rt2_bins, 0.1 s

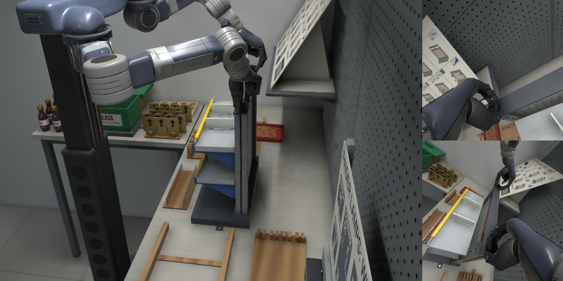R 483 -155 409, 0 -1 -100, 22 97 -1, 23, tips 15 28 124, 24 65 125, 7 67 125, -10 41 58, -21 40 52. L 484 165 410, -1 0 -100, -99 -13 1, 23, tips 16 -27 124, 24 -64 125, 6 -66 126, -10 -41 57, -21 -41 52. Base. Camera 617 -1228 912, -18 85 -50, 98 18 -4

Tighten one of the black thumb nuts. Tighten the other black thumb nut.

0 128 127 128 128 128 98 234 128 128 128 128 128 128 128 128 128 129 127 129 128 127 129 129 128 128 126 128 97 233 129 129 129 129 127 129 128 128 128 128 128 129 128 128 129 128 128 128
